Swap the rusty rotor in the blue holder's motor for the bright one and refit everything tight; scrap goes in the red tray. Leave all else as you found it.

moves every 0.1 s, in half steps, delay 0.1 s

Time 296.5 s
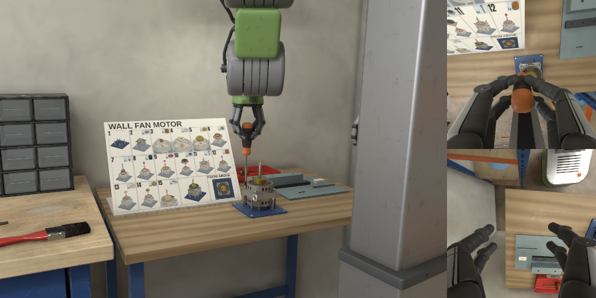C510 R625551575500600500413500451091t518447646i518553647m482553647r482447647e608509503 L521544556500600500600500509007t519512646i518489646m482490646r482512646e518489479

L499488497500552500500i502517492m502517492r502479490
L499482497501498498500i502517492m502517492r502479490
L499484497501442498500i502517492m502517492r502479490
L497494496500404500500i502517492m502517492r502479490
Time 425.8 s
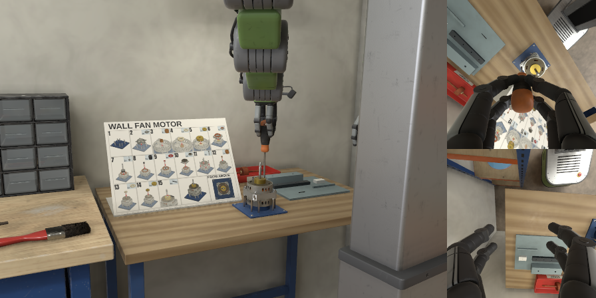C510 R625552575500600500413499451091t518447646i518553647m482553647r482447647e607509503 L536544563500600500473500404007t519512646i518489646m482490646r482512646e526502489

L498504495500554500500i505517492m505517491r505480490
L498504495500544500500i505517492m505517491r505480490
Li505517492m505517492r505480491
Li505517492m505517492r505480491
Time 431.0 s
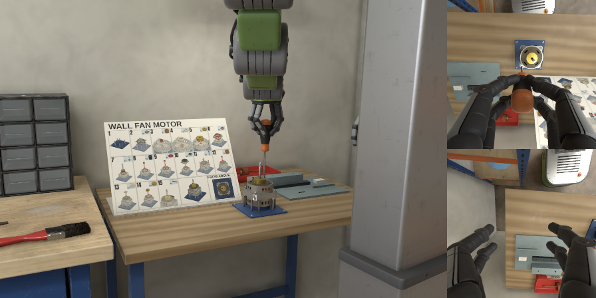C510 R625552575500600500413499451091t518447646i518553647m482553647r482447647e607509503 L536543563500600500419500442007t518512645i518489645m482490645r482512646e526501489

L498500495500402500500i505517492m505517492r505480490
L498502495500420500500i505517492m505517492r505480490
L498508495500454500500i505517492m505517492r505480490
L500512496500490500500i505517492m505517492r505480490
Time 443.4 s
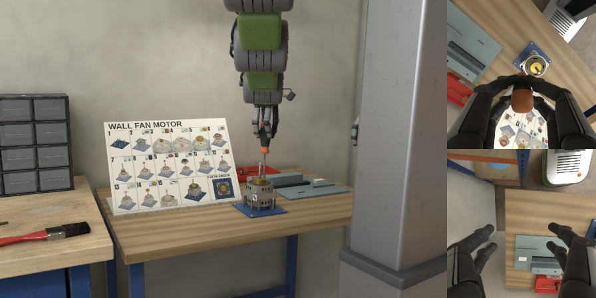C510 R625552575500600500413500451091t518447646i518553647m482553647r482447647e607510503 L536545563500600500451500413007t519512645i518489645m482490645r482512645e526503489

Li505517492m505517492r505480490
Li505517492m505517492r505480490
L498504495500508500500i505517492m505517492r505480490
L498504495500548500500i505517492m505517492r505480490
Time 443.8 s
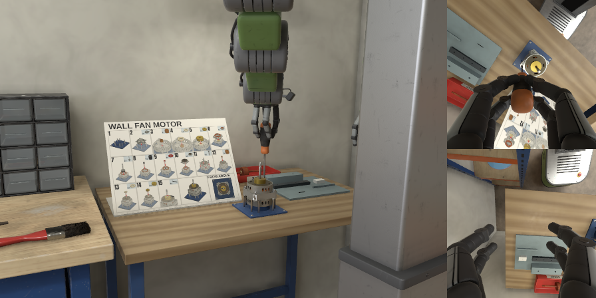C510 R625552575500600500413499451091t518447646i518553647m482553647r482447647e608510503 L536545563500600500448500414007t519512645i518489645m482490645r482512645e526503489

L498504495500590500500i505517492m505517492r505480490
L498504495500610500500i505517492m505517492r505480490
L500504496500614500500i505517492m505517492r505480490
L500504496500614500500i505517492m505517492r505480490
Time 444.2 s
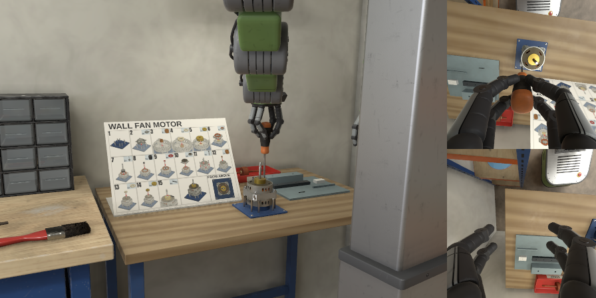C510 R625552575500600500413499451091t518447646i518553647m482553647r482447647e607510503 L536545563500600500405500470007t519512645i518489645m482490645r482512645e526503489

L499504493500614500500i505517492m505517492r505480490
L499504493500614500500i505517492m505517492r505480490
L498504495500614500500i505517492m505517492r505480490
L498504495500616500500i505517492m505517492r505480490e502502501
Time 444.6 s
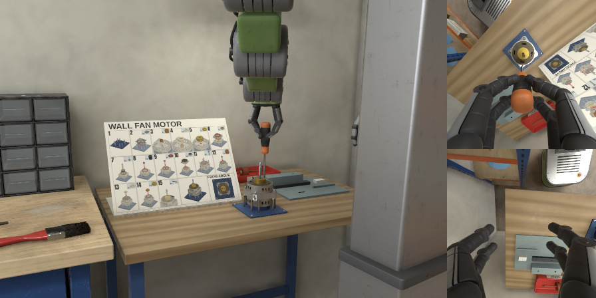C510 R625552575500600500413499451091t518447646i518553647m482553647r482447647e608510503 L536545563500600500413500550007t519512645i518489645m482490645r482512645e526502489

L498504495500614500500i505517492m505517492r505480490
L500504496500614500500i505517492m505517492r505480490
L500504496500614500500i505517492m505517492r505480490
L499504493500616500500i505517492m505517492r505480490
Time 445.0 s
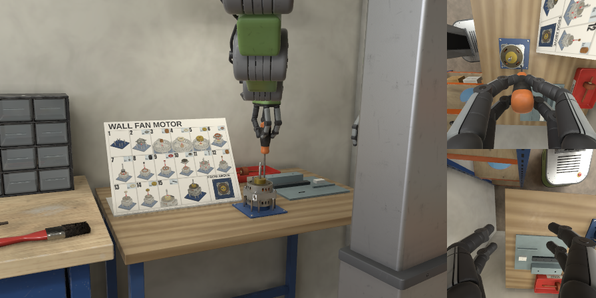C510 R625552575500600500413499451091t518447646i518553647m482553647r482447647e608510503 L536545563500600500478500598007t519512645i518489645m482490645r482512645e526501489

L499504493500616500500i505517492m505517492r505480490
L498504495500614500500i505517492m505517492r505480490
L498504495501614498500i505517492m505517492r505480490
L498504495501614498500i505517492m505517492r505480490
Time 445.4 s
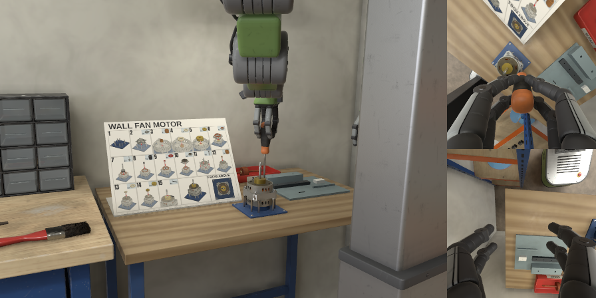C510 R625552575500600500413499451091t518447646i518553647m482553647r482447647e608510503 L536545563500600500557500582007t519512645i518489645m482490645r482512645e526499488

L498504495500614500500i505517492m505517492r505480490
L498504495500616500500i505517492m505517492r505480490
L498504495500616500500i505517492m505517492r505480490
L498504495500614500500i505517492m505517492r505480490
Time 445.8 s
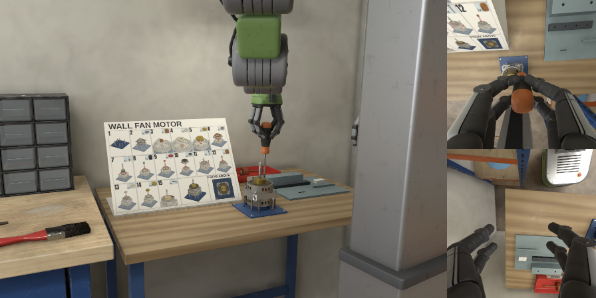C510 R625552575500600500413499451091t518447646i518553647m482553647r482447647e608510503 L536545563500600500599500513007t519512645i518489645m482490645r482512645e525497487

L498502495500606500500i505517492m505517492r505480490
L498494495500568500500i505517492m505517492r505480490
L498486495500520500500i505517492m505517492r505480490
L499484497500460500500t498489495i505517492m505517492r505480490
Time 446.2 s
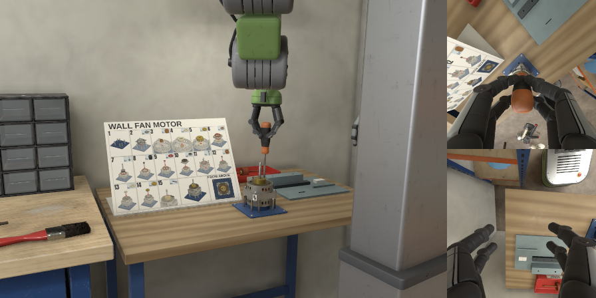C510 R625552575500600500413499451091t518447646i518553647m482553647r482447647e608510503 L536544563500600500594500465007t519512645i518489645m482490645r482512645e525495487

L500492496500414500500i505517492m505517492r505480490
L500498496500392500500i505517492m505517492r505480491
L500498496500388500500i505517492m505517492r505480491
L500496496500388500500i505517492m505517492r505480490
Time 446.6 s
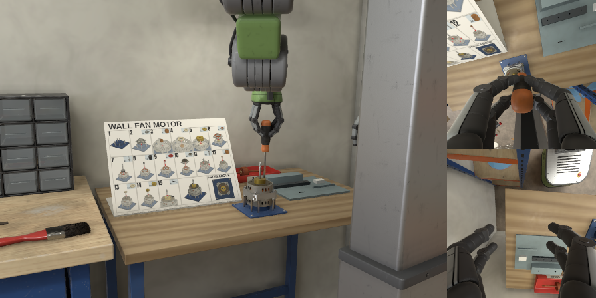C510 R625552575500600500413499451091t518447646i518553647m482553647r482447647e608510503 L536543563500600500594500535007t518512645i518489645m482490645r482512646e526497488

L500498496500388500500i505517492m505517492r505480490
L497498496500388500500i505517492m505517492r505480490
L499498497500388500500i505517492m505517492r505480490
L499496497499388502500i505517492m505517492r505480490
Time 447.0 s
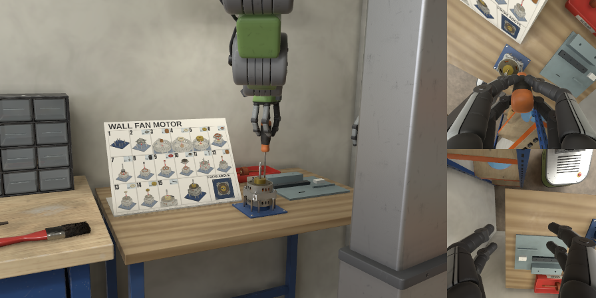C510 R625552575500600500413499451091t518447646i518553647m482553647r482447647e608510503 L536543563500600500537500593007t518512645i518489645m482490645r482512645e526499488

L500498496499388502500i505517492m505517492r505480490
L500498496500388500500i505517492m505517492r505480490
L500498496500388500500i505517492m505517492r505480490
L499498497500388500500i505517492m505517492r505480490
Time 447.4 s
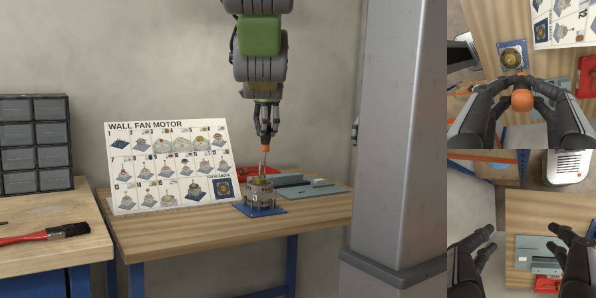C510 R625552575500600500413499451091t518447646i518553647m482553647r482447647e608510503 L536543563500600500457500590007t518512645i518489645m482490645r482512645e526501489

L499498497500388500500i505517492m505517492r505480490
L497498496500388500500i505517492m505517492r505480490
L497496496500388500500i505517492m505517492r505480490
L500498496500388500500i505517492m505517492r505480490
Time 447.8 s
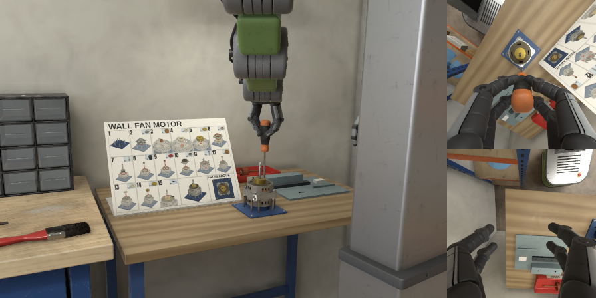C510 R625552575500600500413499451091t518447646i518553647m482553647r482447647e608510503 L536543563500600500404500529007t518512645i518489645m482490645r482512645e526502489

L500498496499388502500i505517492m505517492r505480490
L498496495500388500500i505517492m505517492r505480490
L498496495500388500500i505517492m505517492r505480490
L497498496500388500500i505517492m505517492r505480490
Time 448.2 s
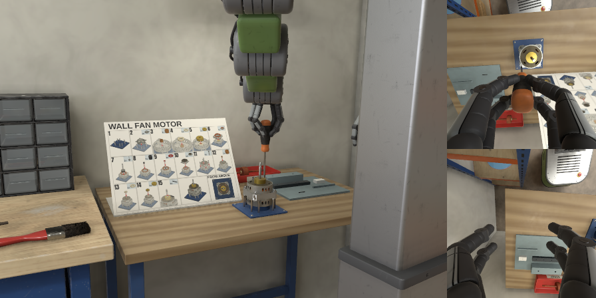C510 R625552575500600500413499451091t518447646i518553647m482553647r482447647e608510503 L536543563500600500414500449007t518512645i518489645m482490645r482512645e526503490

L499498497500390500500i505517492m505517492r505480490
L498500495500402500500i505517492m505517492r505480490
L498502495500420500500i505517492m505517492r505480490
L498508495502454501500i505517492m505517492r505480490
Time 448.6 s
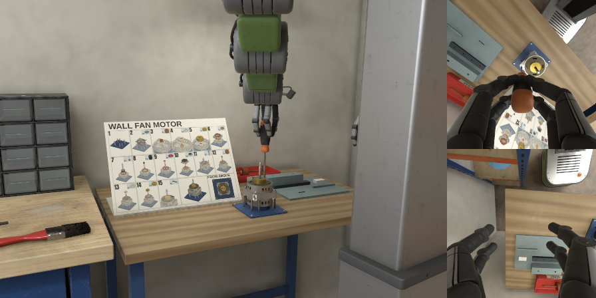C510 R625552575500600500413499451091t518447646i518553647m482553647r482447647e608510503 L536544563500600499469500405007t518512645i518489645m482490645r482512645e526504490

L499510497502490501500i505517492m505517492r505480490
L500508496500528500500i505517492m505517492r505480490
L498504495500554500500i505517492m505517492r505480490
L498504495500544500500i505517492m505517492r505480490
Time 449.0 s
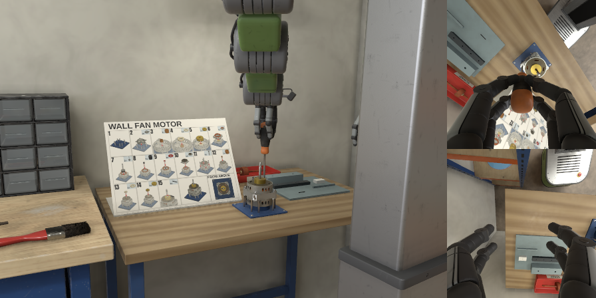C510 R625552575500600500413499451091t518447646i518553647m482553647r482447647e608510503 L536545563500600500457500410007t518512645i518489645m482490645r482512645e526504489

Li505517493m505517492r505480491
Li505517493m505517492r505480491
Li505517493m505517492r505480491
L498504495500502500500i505517492m505517492r505480491
L498504495500506500500i505517492m505517492r505480491
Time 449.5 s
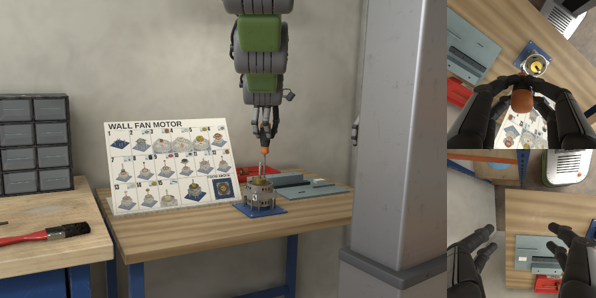C510 R625552575500600500413499451091t518447646i518553647m482553647r482447647e608510503 L536545563500600500450500413007t518512645i518489646m482490645r482512645e526504489

L499504493500518500500i505517492m505517492r505480490
L501504494500556500500i505517492m505517492r505480490
L500504496500592500500i505517492m505517492r505480490
L498504495500610500500i505517492m505517492r505480491
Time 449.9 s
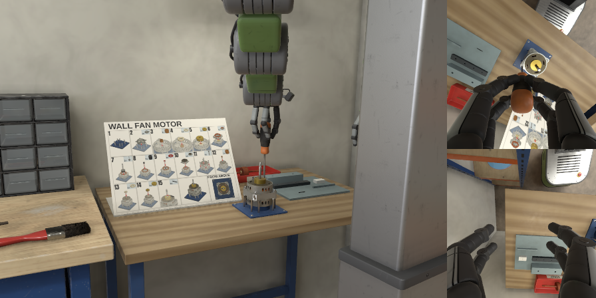C510 R625552575500600500413499451091t518447646i518553647m482553647r482447647e608510503 L536545563500600501428501430007t518512645i518489645m482490645r482512645e526504489

L498504495500614500500i505517492m505517492r505480491
L498502495499614502500i505517493m505517492r505480491
L498504495499612502500i505517493m505517492r505480491
L500504496500594500500i505517492m505517492r505480490
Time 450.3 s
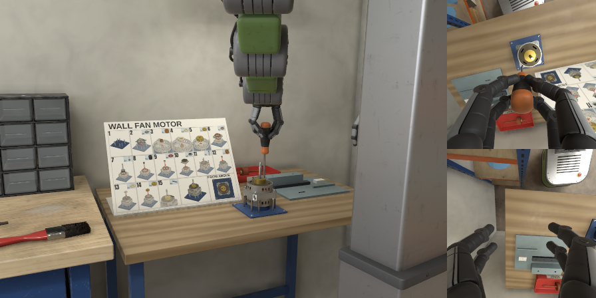C510 R625552575500600500413499451091t518447646i518553647m482553647r482447647e608510503 L536545563500600500400500504007t518512645i518489646m482490645r482512645e526503489

L501502494500574500500i505517492m505517492r505480490
L499502493500564500500i505517492m505517492r505480490
L498504495500564500500i505517492m505517492r505480490
L498502495500562500500i505517493m505517492r505480491
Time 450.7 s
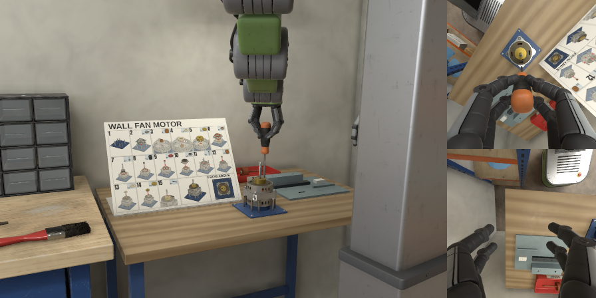C510 R625552575500600500413499451091t518447646i518553647m482553647r482447647e608510503 L536545563500600500417500555007t518512645i518489645m482490645r482512645e526502489

L498502495500562500500i505517493m505517492r505480491
L500502496500562500500i505517493m505517492r505480491
L500504496500558500500i505517492m505517492r505480490
L498502495500538500500i505517492m505517492r505480490
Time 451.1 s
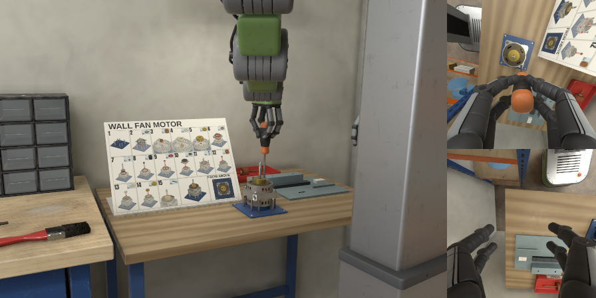C510 R625552575500600500413499451091t518447646i518553647m482553647r482447647e608510503 L536545563500600500449500586007t518512645i518489646m482490645r482512646e526502489

L498502495i505517492m505517492r505480490
Li505517492m505517492r505480490
Li505517492m505517492r505480490
L498502495500506500500i505517492m505517492r505480490
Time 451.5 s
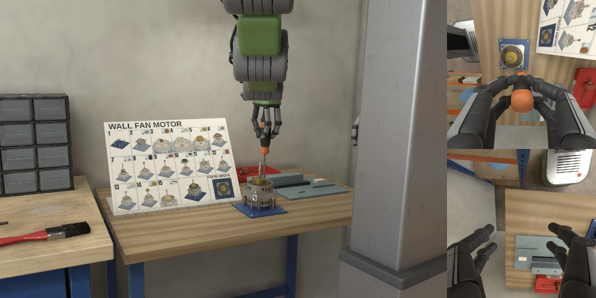C510 R625552575500600500413499451091t518447646i518553647m482553647r482447647e608510503 L536545563500600500459500591007t518512645i518489645m482490645r482512645e526502489

L498502495500526500500i505517492m505517492r505480490
L500504496500548500500i505517492m505517492r505480490
L500504496500560500500i505517492m505517492r505480490
L499502493500562500500i505517493m505517492r505480491
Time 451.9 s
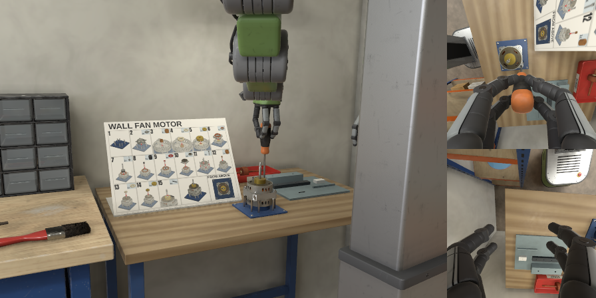C510 R625552575500600500413499451091t518447646i518553647m482553647r482447647e608510503 L536545563500600500480500598007t518512645i518489645m482490645r482512645e526501488

L499504493500562500500i505517493m505517492r505480491
L498504495500560500500i505517492m505517492r505480490
L498504495498538499500i505517492m505517492r505480491
Li505517492m505517492r505480491
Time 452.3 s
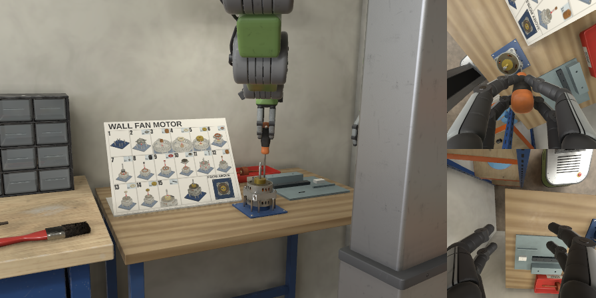C510 R625552575500600500413499451091t518447646i518553647m482553647r482447647e608510503 L536545563500600500522500598007t518512645i518489646m482490645r482512645e526500488

L500504496500504500500i505517492m505517492r505480490
Li505517492m505517492r505480490
L498504495500506500500i505517492m505517492r505480490
L498504495500524500500i505517492m505517492r505480490
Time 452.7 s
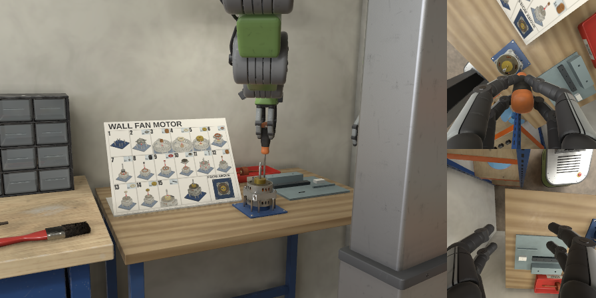C510 R625552575500600500413499451091t518447646i518553647m482553647r482447647e608510503 L536545563500600500525500597007t518512645i518489645m482490645r482512645e526500488

L498504495500544500500i505517492m505517492r505480490
L498504495498554499500i505517492m505517492r505480490
L498504495498552499500i505517492m505517492r505480490
L498504495500534500500t499490496i505517492m505517492r505480491
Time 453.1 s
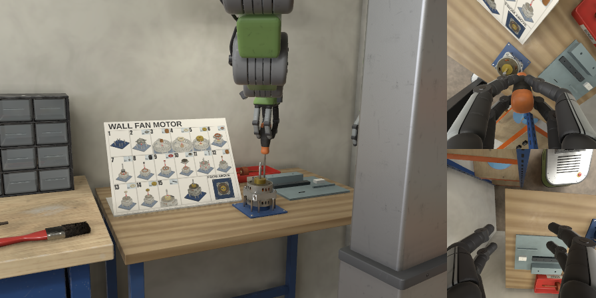C510 R625552575500600500413499451091t518447646i518553647m482553647r482447647e608510503 L536545563500600500552500585007t518512645i518489645m482490645r482512645e526499488

Li505517492m505517492r505480491
Li505517492m505517492r505480491
Li505517492m505517492r505480490
Rt500507501i500498500m500498500r500503500 Li505517492m505517492r505480490
Rt500513501i500492500m500492500r500508500 L500502496500492500500i505517492m505517492r505480490
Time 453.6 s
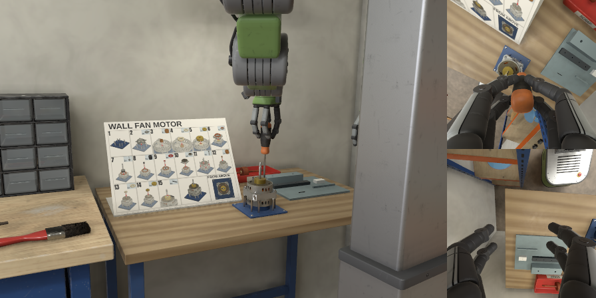C510 R625552575500600500413499451090t518447646i518553647m482553647r482447647e608510503 L536545563500600500560500580007t519512645i518489646m482490645r482512645e526499488

Rt500514500i500489500m500489500r500512500 L500500496500482500500i505517492m505517492r505480490
Rt500507500i500488500m500489500r500512500 L498498495500484500500i505517492m505517492r505480490
Ri500488500m500488500r500512500 L498494495i505517492m505517492r505480490
Rt500501500i500488500m500488500r500512500 L500486496i505517492m505517492r505480490
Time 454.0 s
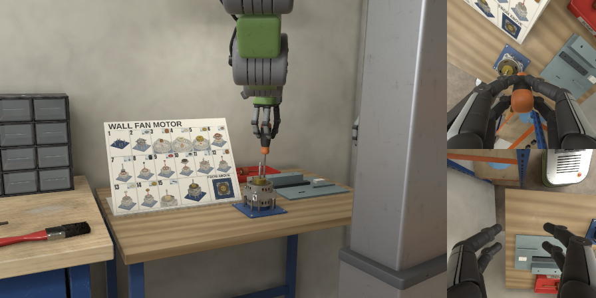C510 R625552575500600500413499451065t518460647i518541647m482542647r482459647e608510503 L536545563500600500552500585007t519512645i518489645m482490645r482512645e526499488

Rt500505500i500495500m500495500r500505500 L500478496i505517492m505517492r505480490
Ri500495500m500495500r500505500 L500472496i505517492m505517492r505480490
R498498495501500498500t500505500m500497500 L497466496i505517492m505517492r505480490
R492498494500498496500t500501500i500498500m500498500r500501500 L496458495500498500500i505517492m505517492r505480490
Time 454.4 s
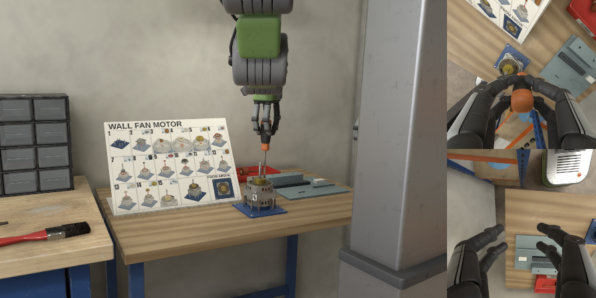C510 R625552575500600500413500451053t518465647i518533647m482533647r482467647e607510503 L536541563500600500552500585007t519512645i518489645m482490645r482512645e526496488

R482496491499496493500t500509498i500488497m500488497r500512497 L490454493500492500500i505517492m505517492r505480490
R469494486496490487500t500503500i500499500m500499500r500501500 L477468488500480500500i505517492m505517492r505480490
R456492480494484481500t500508498i500490498m500490498r500510498e487502498 L462486483500470500500i505517492m505517492r505480490e482496491
R449490476495480475500t500498500i500505501m500504501r500495501 L455498479498464499500i505517492m505517492r505480490
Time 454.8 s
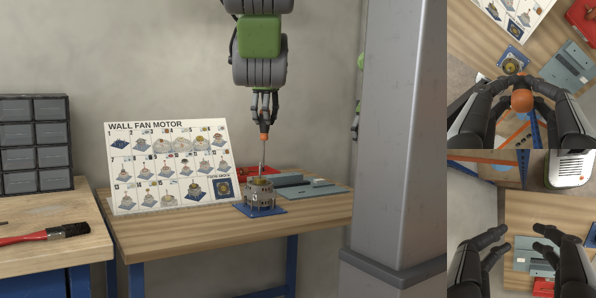C510 R621551574507600498416505446041t518470646i518527646m482527646r482473646e604511501 L533533562500600500543500590007t519512645i518489645m482490645r482512645e523494487

R449486476497478471500 L453498478500462500500i505517492m505517492r505480490
R454486476499476470500m500506501 L455498479500462500500i505517492m505517492r505480490
R460486477499474470500t500499501 L456498480500462500500i505517492m505517492r505480490
R464486482500474473500 L456498480500462500500i505517492m505517492r505480490
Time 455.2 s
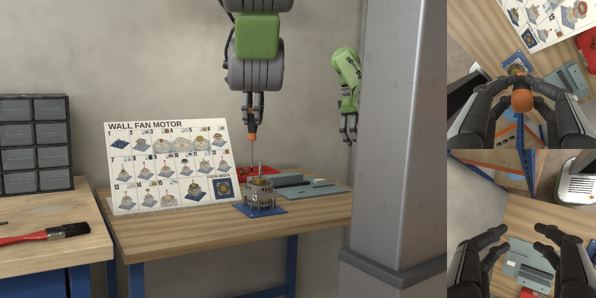C510 R611548569529596500429521433045t518469646i518530646m482530647r482470646e597513495 L523533558500600500517500599007t519512645i518489645m482490645r482512645e519496484

R468484484502474474500 L456498480500462500500i505517492m505517492r505480490
R469486486503472472500 L456498480500462500500i505517492m505517492r505480490
R470486489505472473500 L455498479500462500500i505517492m505517492r505480490
R471486492505472473500 L455498479500462500500i505517492m505517492r505480490
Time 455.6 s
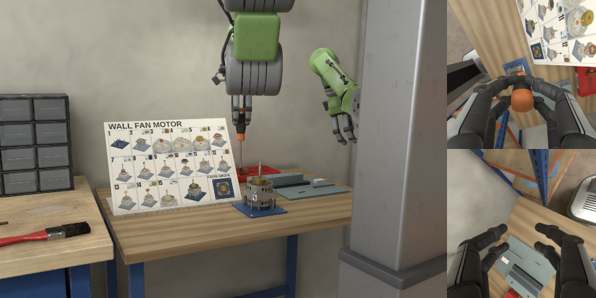C510 R605545567547588509450535421046t518469647i518531646m482531647r482469646e594518490 L513533554500600500488500599007t519512645i518489645m482490645r482512645e514498481

R471486492507472474500 L454498481500462500500i505517492m505517492r505480490
R469486495507472474500 L455498482500462500500i505517492m505517492r505480490
R469488500507472477500 L456498480499462502500i505517492m505517492r505480490
R469490500507472477500 L456498480497464501500i505517492m505517492r505480490
